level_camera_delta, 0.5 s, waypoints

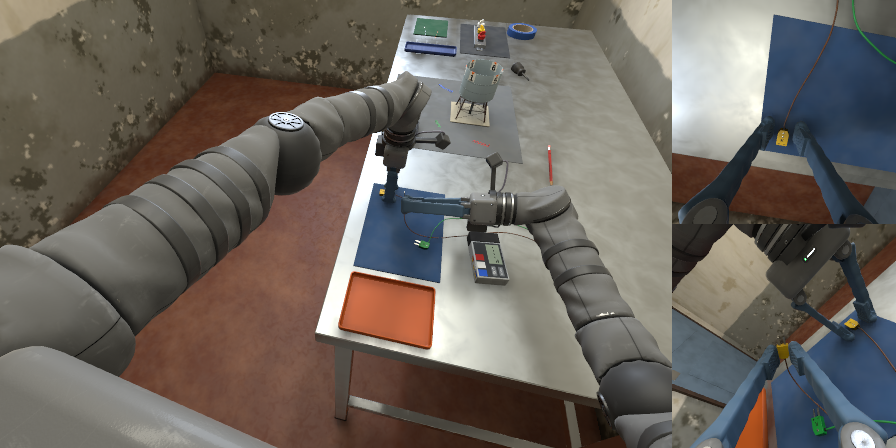R 151 528 501, -94 21 26, 33 56 76, 14. L 133 604 619, 1 100 4, -23 4 -97, 28. Camera 1423, 0 76 65, 100 0 0

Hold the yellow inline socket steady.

R500500500500500500486 L500503501500500500472
